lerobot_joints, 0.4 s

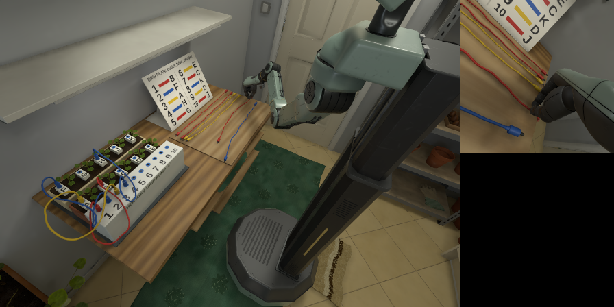R joints 58 37 74 25 -82 -55, 519 -544 840, -1 -17 -99, 100 -6 0, 0, tips 19 48 148, 22 63 150, 8 52 84, -14 49 74. Torso joints 570. Base. Camera 88 675 1613, 27 -64 -72, -88 -47 9
{"j1.pos": 58.4, "j2.pos": 36.8, "j3.pos": 74.4, "j4.pos": 24.6, "j5.pos": -81.9, "j6.pos": -55.2, "grip.pos": 0, "thumb_x.pos": 19.2, "thumb_y.pos": 47.8, "thumb_z.pos": 148.4, "index_x.pos": 22.5, "index_y.pos": 62.6, "index_z.pos": 150.3, "middle_x.pos": 8.2, "middle_y.pos": 52.3, "middle_z.pos": 83.8, "ring_x.pos": -13.6, "ring_y.pos": 48.9, "ring_z.pos": 74.4, "t1.pos": 569.7, "forward.pos": 0.0, "left.pos": 0.0, "turn_left.pos": 0.0}

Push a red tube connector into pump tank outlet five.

{"j1.pos": 58.3, "j2.pos": 36.5, "j3.pos": 74.5, "j4.pos": 24.6, "j5.pos": -81.6, "j6.pos": -55.3, "grip.pos": 0, "thumb_x.pos": 20.7, "thumb_y.pos": 61.4, "thumb_z.pos": 144.3, "index_x.pos": 25.1, "index_y.pos": 48.3, "index_z.pos": 145.5, "middle_x.pos": 8.2, "middle_y.pos": 52.7, "middle_z.pos": 80.5, "ring_x.pos": -13.6, "ring_y.pos": 50.3, "ring_z.pos": 71.5, "t1.pos": 569.7, "forward.pos": -0.1, "left.pos": 0.0, "turn_left.pos": 0.0}
